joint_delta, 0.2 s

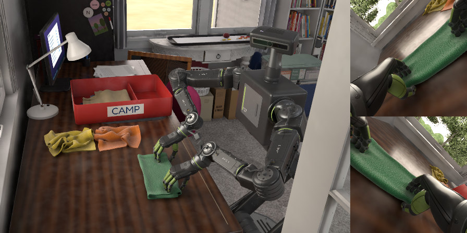R joints 81 34 -110 122 21 -78 102, 453 -77 19, 18 1 -98, 98 6 18, 40, tips 16 21 124, 21 76 126, 4 77 125, -13 77 122, -28 79 109. L joints 64 47 -90 123 18 -70 80, 465 127 19, 18 -2 -98, -97 13 -18, 39, tips 15 -22 123, 21 -76 125, 4 -76 125, -12 -77 122, -28 -79 109. Torso joints 345. Base. Camera 841 1271 956, -27 -85 -45, -96 28 5

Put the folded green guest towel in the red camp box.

R498500498498500501500506t499496501i500499500m500498500r500498500l500498500 L497499497497500502500513t499509501i500501500m500501500r500502500l500502500 B500500500
